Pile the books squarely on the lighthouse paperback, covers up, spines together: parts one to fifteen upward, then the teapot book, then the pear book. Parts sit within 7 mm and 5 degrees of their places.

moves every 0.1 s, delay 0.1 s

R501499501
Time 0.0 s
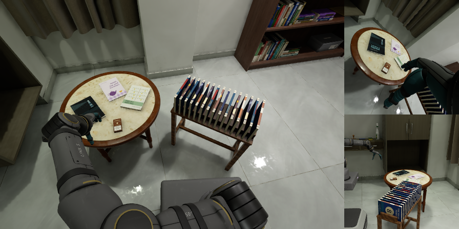C553 R428634332500600500496500600081t513490603i520589604m505590605e485578249

hold
Ri501500500
Rm501500500
Ri502500500m502500500
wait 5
R501500500e502494504
Re506486509
Re510478515
Re512476519
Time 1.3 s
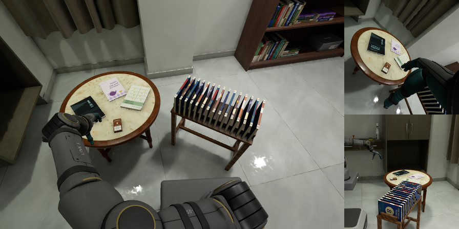C553 R429635332501600500496500600081t513490603i520589604m505590605e487574251

Re513477521
R501496500500498500500t500504501i500493501m500496500e513480519
R501488499501494500500t500509501i500487501m500490500e514481511
R503477498502489499500t500512501i500486501m500488500e518480504
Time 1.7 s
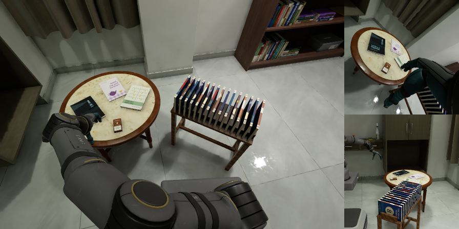C553 R429633332501600500493500600077t513494604i520581606m505585605e492567257

R506463496504482498500t500513500i500489500m500488500
R508454494505477497500t500511500i500489500m500488500
R510451494506474496500t500511500i500490500m500488500
R512454494506473495500t500513500i500489500m500488500
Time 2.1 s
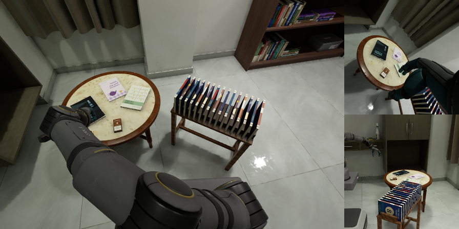C553 R431620330503600506470495595048t513508605i520567606m505570605e501558257

R515460495507473493500t500511500i500488500m500488500
R518465496507473492500t500510500i500494500m500489500
R521471497507474490500t500505500i500495500m500495500
R523476499507475489500t500504500m500496500
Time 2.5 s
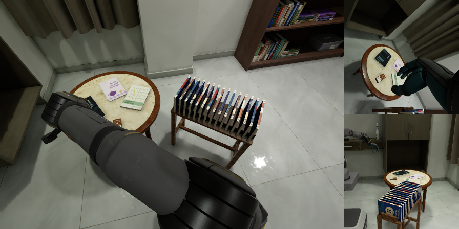C553 R435608329507599515444492582026t513520605i520557606m505557605e511552258

R526482502507476487500t500501500m500499500
R527487504506478487500t500507499i500496499m500495499
R528491506505480487500t500501500i500499500m500499500
R527494508503482487500t500501500
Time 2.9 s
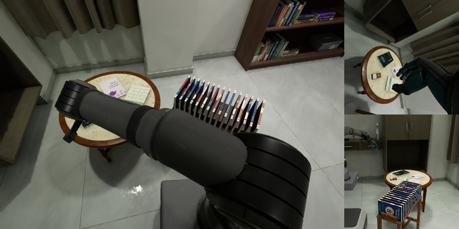C553 R444602329515595526422496563017t513524604i520554605m505554605e524547263

R528496510502484488500
R527498511502486488500i500501500
R527499513501488489500
R527501514500489490500
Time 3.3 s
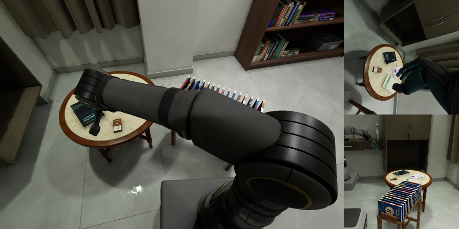C553 R453601333523592533412506547019t513524605i520555606m505555605e534545269

R527502515499491491500e513500507
R529502517499491491500
R532502520498491491500
R536503524497491491500
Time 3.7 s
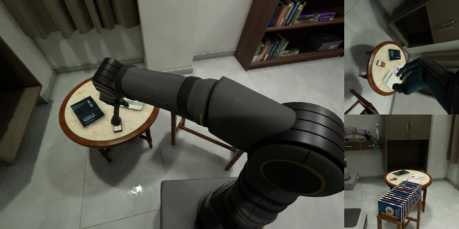C553 R463601338530589535408516536019t513524605i520555606m505555605e539545273

R540504528496492491500
R543505531495494492500e508502508
R545505533494495494500e508502510
R548506535493496496500e510503513
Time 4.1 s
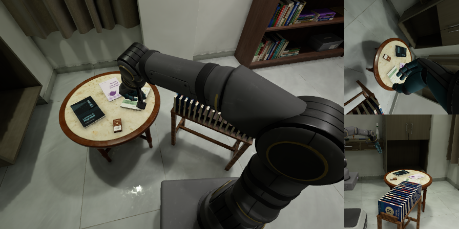C553 R476603347535587534407527527019t513524605i520555606m505555605e543546276

R551506536493497498500e517505518
R556508538492499500500e524509523
R560509539492501502500
R565511539492502504500
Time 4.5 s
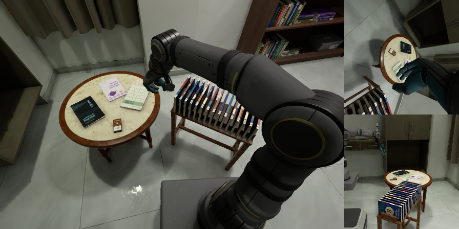C553 R494605359536590527407530521019t513524605i520555606m505555605e548547281

R569514538492503506500
R574516536492504508500
R577519532493505509500
R579522528494506510500
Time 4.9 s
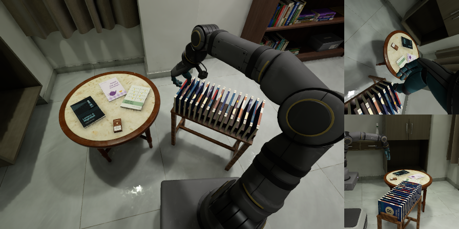C553 R520611373528595516406524522019t513524605i520555606m505555605e564556291

R579525523495507511500
R579529518495508513500
R578532513496508513500e542535504
R577536508497509513500
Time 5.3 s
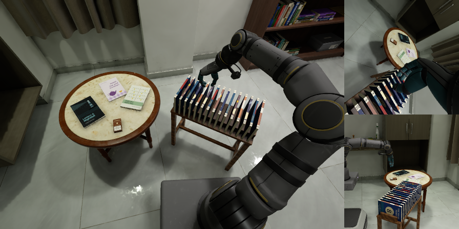C553 R543619379517598509405514528019t513524605i520555606m505555605e574563294

R575541503498509513500
R572544498499509513500
R569546495499509513500
R562542494499508512500
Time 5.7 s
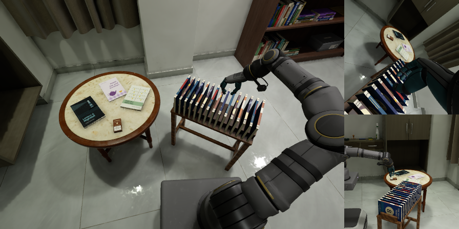C553 R571635380500600505408498539019t513524605i520555606m505555605e590579293

R548534495499507509500
R532523496500505506500
hold
R506504499
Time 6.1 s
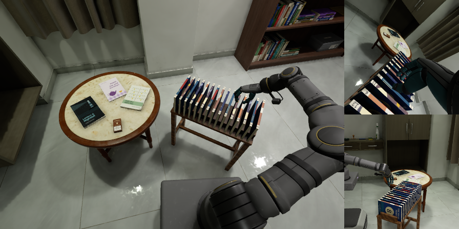C553 R584645378491599505411489545019t513524605i520555606m505555605e595588292

hold
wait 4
R500499501
hold
hold
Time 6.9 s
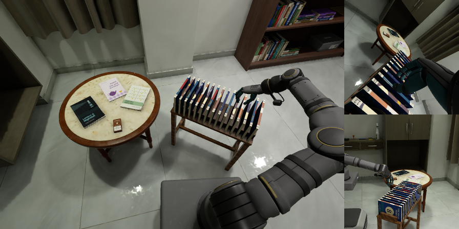C553 R584644378491599505411490545019t513524605i520555606m505555605e595588292

hold
B503500500
B514500500
B530500500
B543500500
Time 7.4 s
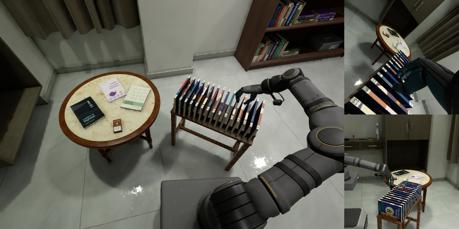C553 R584644379491599506411489545019t513524605i520555606m505555605e595588295

B547500501
B542500501
B528500500
hold
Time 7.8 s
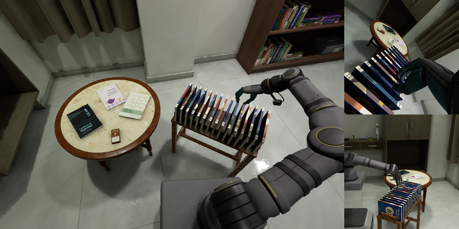C553 R584645378491599505411490545019t513524605i520555606m505555605e595588291

hold
hold
hold
hold
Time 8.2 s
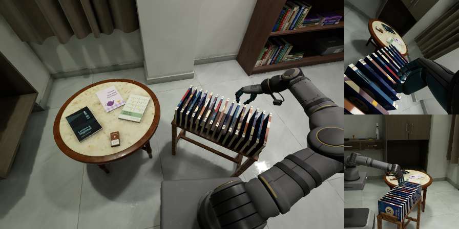C553 R584644378491599505411490545019t513524605i520555606m505555605e595588292

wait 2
R500504500e500504500
R500512500e500512500
R500521500e500521500
R500526500e500526500
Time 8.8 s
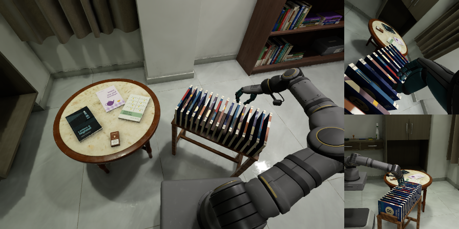C553 R584645378491599505411490545019t513524605i520555606m505555605e595588292

R500526500e500527500
R500521500e500523500
R500513500
hold
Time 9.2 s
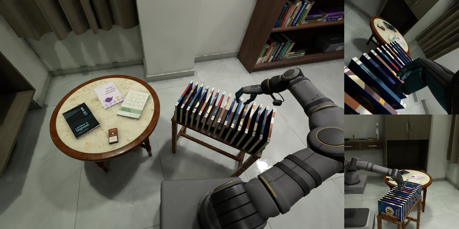C553 R584644378491599505411490545019t513524605i520555606m505555605e595588292

hold
hold
hold
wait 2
R498505498
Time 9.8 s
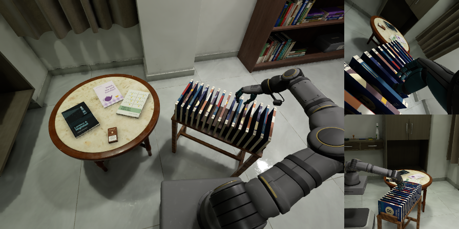C553 R584645378491599505411490545019t513524605i520555606m505555605e595588292

R497511496
R495520493
R495526492
R496526494
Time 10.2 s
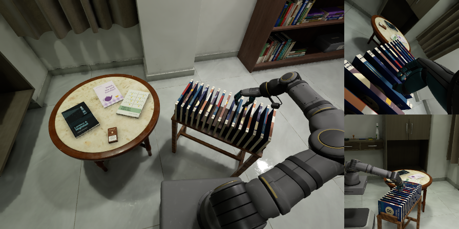C553 R583649377491599505411490545019t513524605i520555606m505555605e596588291

R498521496
R500513498
R502507499
R503503499
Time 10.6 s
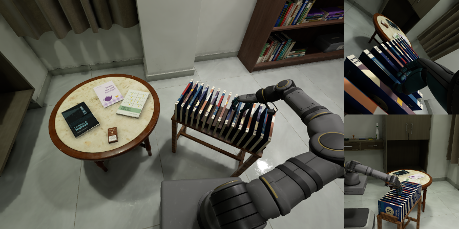C553 R583656375491599505411490545019t513524605i520555606m505555605e597591290

R504501498
hold
R502501499
R501503500
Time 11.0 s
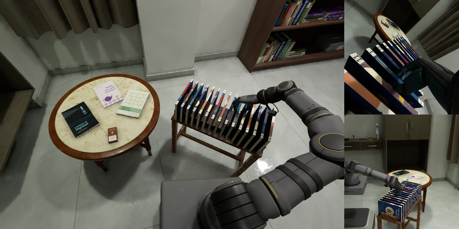C553 R584656374491599505411489545019t513524605i520555606m505555605e597591289

R500505500
R500506500
R500506500
hold
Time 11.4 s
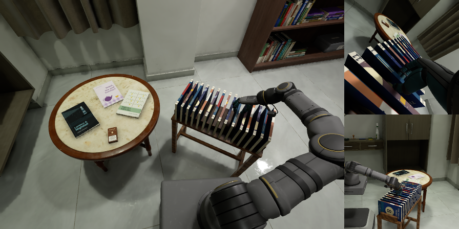C553 R584658374491599505411489545019t513524605i520555606m505555605e597592290

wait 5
R500501500
Rt500499500
hold
hold
Rt500498500
Rt500502500i500496500m500497500
R500500500499501500500t500504500i500494500m500495500
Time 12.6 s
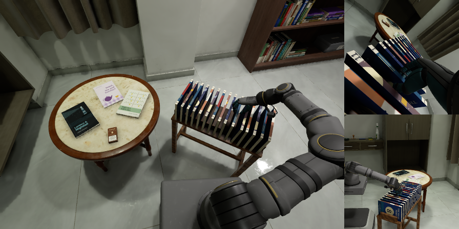C553 R584659374491599505411490545018t513525604i520555606m505554605e598592290

R499500501i500494500m500495500
R498499501499500499500t500504500i500493499m500494499
Rt500504500i500493499m500495499
R499500501499500498500t500501500i500498500m500499500
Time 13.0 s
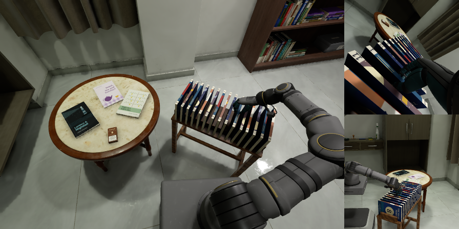C553 R584659375491600504412490546009t513528605i520549606m505549605e597592290

R499500501t501509497i499496498m500497498
Rt502518493i498493496m500494496
R499500500500500499500t502522490i497490495m499491495
R499498500t502521492
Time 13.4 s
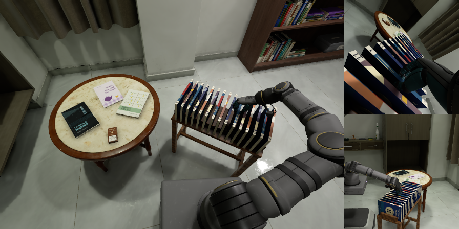C553 R583659375493600503412492546006t513529604i520548605m506548605e597591291

R499495500t502520492i498488496m499490496
R499487501499500498500i498488496
R498478501498500496500
R498461501497500495500
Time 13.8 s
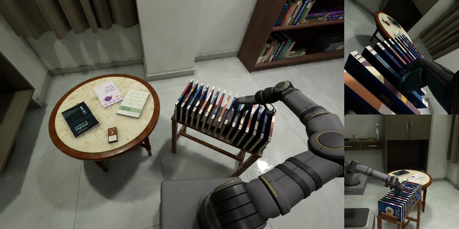C553 R583657375495600503411494546006t513529604i520547606m505548605e596589290

R498445501497500495500
R498430501
R497423501499499498500
R493424503499498498500e483477503
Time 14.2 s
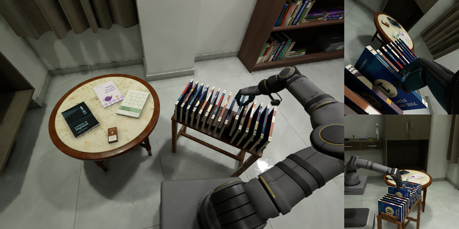C553 R583638375500600500411500546006t513529604i520547606m505548605e591578290

R486430505498495496500e481481510
R476447509497492492500
R467465512496489489500
R462480514495487488500
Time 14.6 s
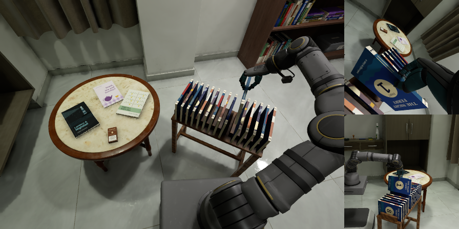C553 R579618376504600499409504542006t513529604i520547606m505548605e586573293

R460487514495487487500
R459492513496487486500
R458495512496487485500
R456499511497487485500
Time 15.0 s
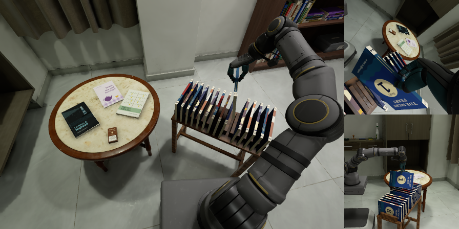C553 R565612381522597495406522525006t513529604i520547606m505548605e574571304

R455502510497487484500
R453505508498487483500
R452506507498487482500
R450508505499487481500
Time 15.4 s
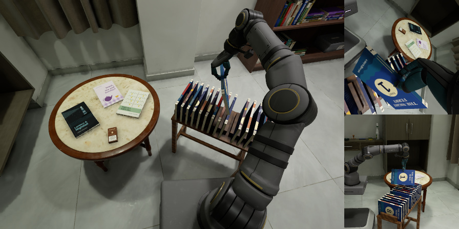C553 R552613384538592496408538511006t513529604i520547606m505548605e566571309

R449509502500487480500
R447510499501487480500
R446511496501487480500e464502509
R445512492502487479500e463503508
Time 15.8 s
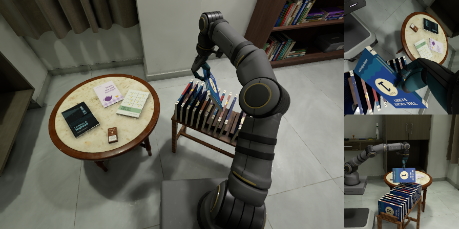C553 R535615386558581502419559498006t513529604i520547606m505548605e553570314

R444513489503487479500
R443514485504487478500
R443516482505487479500
R443518477506486479500
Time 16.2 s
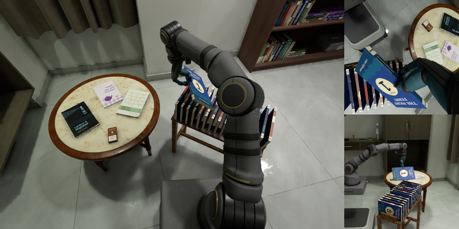C553 R515620382577561517440579488006t513529604i520547606m505548605e537571317

R443521474506486480500
R443525470507485480500
R444531467507485481500
R446537464508484482500e458517496
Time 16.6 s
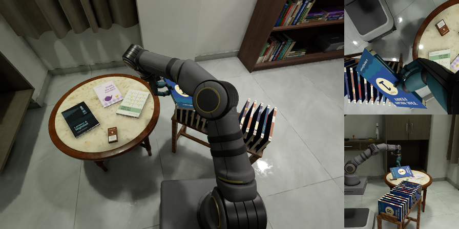C553 R498626375585543532460590486006t513529604i520547606m505547605e526572316

R450542464508485484500
R459549470507487488500
R470552478505491491500
R483547487503495495500
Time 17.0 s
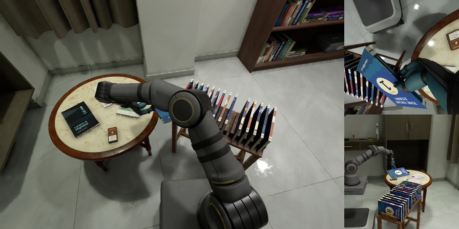C553 R479641364584520551482598490006t513529604i520547606m505547605e509582314

R493536494
R499521498
hold
hold
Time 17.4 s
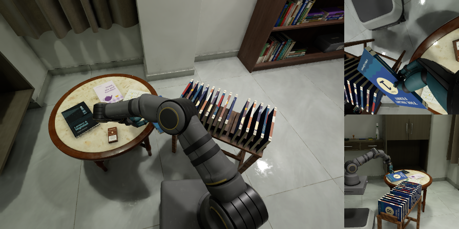C553 R476653361583517554486599491006t513529604i520547606m505547605e505587315

hold
hold
hold
hold
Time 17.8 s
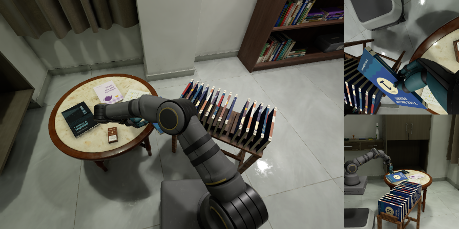C553 R476653361583517554486599491006t513529604i520547606m505547605e506587315

R501498501
hold
hold
hold
hold
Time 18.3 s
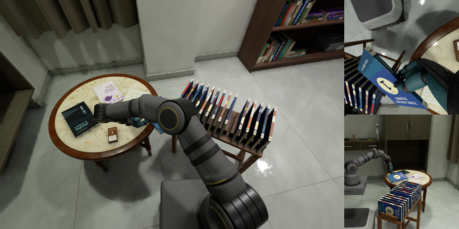C553 R476653361583517554486599491006t513529604i520547606m505547605e506587315

B501504501
B504512502
B507523504
B509532505
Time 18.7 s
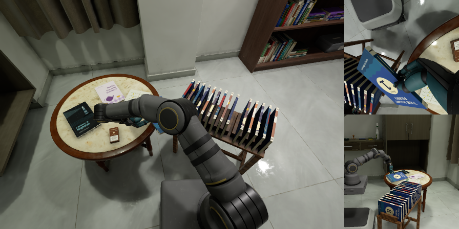C553 R476653362583517554485599491006t513529604i520547606m505547605e506587315

B511540507
B514547508
B516554509
B518560510
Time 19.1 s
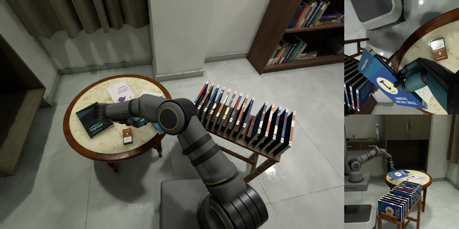C553 R476653361583517554485599491006t513529604i520547606m505547605e505587315

B519564511
B520568512
B520570512
B520570512
